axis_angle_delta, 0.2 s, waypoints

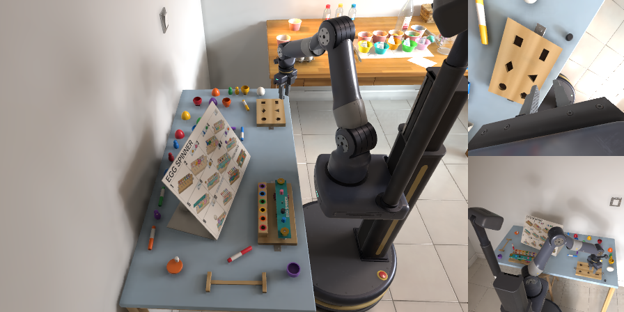R 285 -425 95, 0 1 -100, -71 -71 -1, 31. Base. Camera 407 874 957, 8 -71 -70, -100 -6 -5

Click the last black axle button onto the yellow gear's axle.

position: -0.2 -5.7 -0.3; rotation: -0.06 0.03 -1.00 6.4
base: 0.0 0.0 0.0
